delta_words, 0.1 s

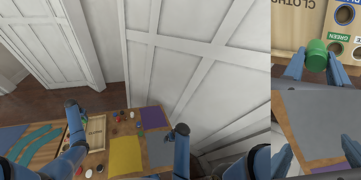R 277 761 213, 0 100 0, -100 0 -4, 94. L -457 748 387, 1 100 0, -99 1 -16, 41. Base. Camera 874, 0 71 71, 100 0 0

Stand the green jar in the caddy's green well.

R right 0 tipaway 0 L left 38 down 1 away 5 tipaway 0 close 6 B500500500
